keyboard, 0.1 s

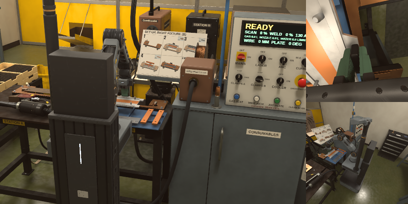R -150 777 2055, 1 100 2, 23 -2 97, 12. Base. Camera 870, 1 37 93, 100 -2 0

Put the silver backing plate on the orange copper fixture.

> d12 r3 w19 i1 x12
